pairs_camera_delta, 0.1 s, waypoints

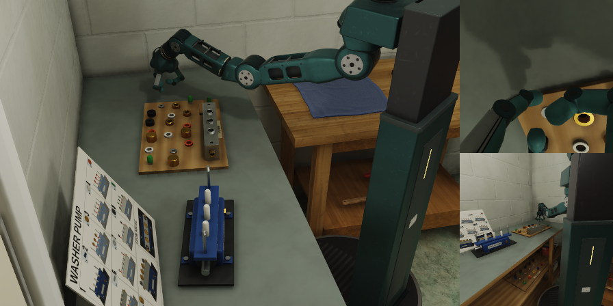R -247 -234 1867, -17 74 65, 71 55 -45, 10, tips 0 0 153, 17 10 113, -17 10 112. Base. Camera 934, -2 -82 -57

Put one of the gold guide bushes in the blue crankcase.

position x=+5 y=+7 z=+5 rotation rx=-0.2 ry=+0.3 rz=+0.4 grip=+1 thumb thumb_x=+0 thumb_y=+0 thumb_z=+0 index index_x=+0 index_y=+0 index_z=+0 middle middle_x=+0 middle_y=+0 middle_z=+0 | base forward=+1 left=+0 turn_left=+0.0
